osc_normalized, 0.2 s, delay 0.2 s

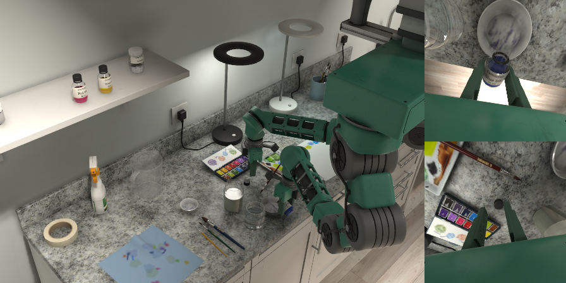R 531 -22 55, 1 1 -100, -79 61 0, 33. L 318 32 36, 4 0 -100, -2 -100 0, 38. Base. Camera -364 1072 1198, 58 -57 -58, -69 -72 1

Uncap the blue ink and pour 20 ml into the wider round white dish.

[-0.098, -0.253, 0.105, 0.005, -0.010, -0.059, 0.36, -0.004, -0.001, 0.003, -0.001, 0.087, 0.001, 0.42, 0.000, 0.000, 0.000]
